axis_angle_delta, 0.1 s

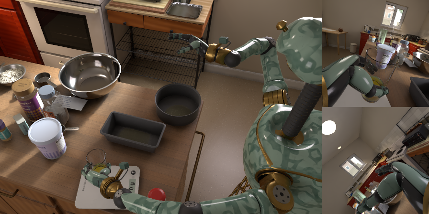R 455 -207 411, 85 52 9, 52 -85 -3, 81, tips 13 -10 103, 18 89 104, 3 90 105. L 609 168 131, 30 -79 -53, -94 -33 -4, 47, tips 14 -10 104, 17 -69 105, 4 -70 105. Camera 266 560 947, 20 -65 -74, -95 -30 0

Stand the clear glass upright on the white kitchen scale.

right position: 0.0 0.1 0.0; rotation: -0.63 -0.47 -0.62 0.1
left position: -0.2 2.0 -3.7; rotation: -0.73 0.64 0.23 1.7; gripper: 3.3; thumb: 0.2 -3.7 -1.1; index: 0.0 2.1 -0.4; middle: 0.0 1.7 -0.3
